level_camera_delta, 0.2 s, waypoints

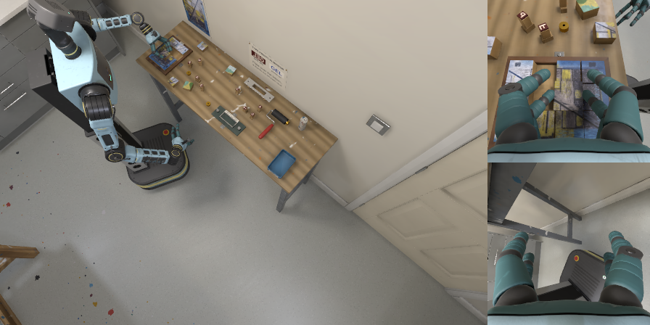R -445 1632 732, 5 54 84, 55 69 -47, 112, tips 19 -66 131, 19 66 131, -19 66 131, -19 -66 131. L -534 1443 1172, 52 71 -49, -69 0 -73, 51, tips 19 34 131, 19 -34 131, -19 -30 132, -19 29 132. Base. Camera 2324, -5 95 32, 100 5 0

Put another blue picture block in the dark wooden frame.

R500500500500500500500t500500500i500500500m500500500r500500500 L499504499500500500501t500500500i500500500m500514497r500486497
